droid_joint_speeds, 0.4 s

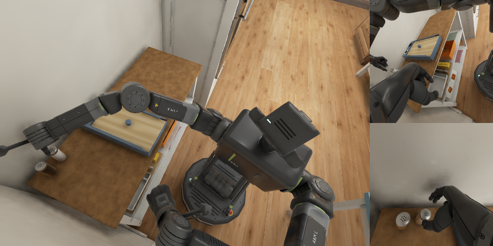R joints -39 135 10 50 104 -65 96, 555 -689 136, 22 -5 -97, -18 -98 1, 57, tips 15 11 124, 23 82 125, 6 83 125, -10 40 66, -21 39 59. L joints 116 0 -90 74 133 -68 -46, 395 -175 153, -1 1 -100, 46 89 0, 13, tips 15 -27 124, 15 -67 126, 7 -44 75, -10 -40 66, -22 -39 59. Torso joints 197. Base. Camera 464 -110 834, -46 -27 -85, -62 78 9

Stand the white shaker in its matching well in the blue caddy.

[-0.06, -0.05, -0.02, 0.11, -0.05, 0.10, 0.13, 0.42, 0.000, 0.000, 0.000, 0.000, 0.000, 0.000, 0.000, 0.000, 0.000, 0.000, 0.000, 0.000, 0.000, 0.000, 0.000, 0.00, -0.01, 0.00, -0.01, 0.00, 0.00, 0.00, 0.86, 0.000, 0.000, 0.000, 0.000, 0.000, 0.000, 0.000, 0.000, 0.000, 0.000, 0.000, 0.000, 0.000, 0.000, 0.000, 0.000, 0.001, -0.001, 0.000]
